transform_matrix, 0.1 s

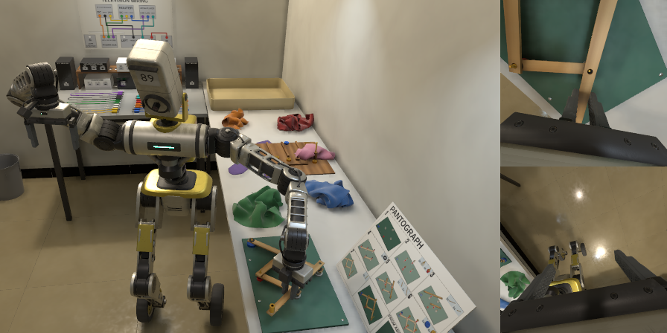R 331 -269 421, 0 0 -100, 0 -100 0, 110. L 523 447 61, 0 0 -100, 63 78 0, 19. Base. Camera 1383 307 999, -86 0 -51, -3 100 5
right matrix: 1.000 0.000 0.000 0.331 0.000 -1.000 0.000 -0.269 0.000 0.000 -1.000 0.421; gripper: 0.110
left matrix: -0.775 0.632 -0.005 0.523 0.632 0.775 0.003 0.447 0.006 0.000 -1.000 0.061; gripper: 0.019
base: 0.000 0.000 0.000

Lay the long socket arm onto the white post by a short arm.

left matrix: -0.775 0.632 0.003 0.522 0.632 0.775 0.007 0.447 0.002 0.007 -1.000 0.055; gripper: 0.000
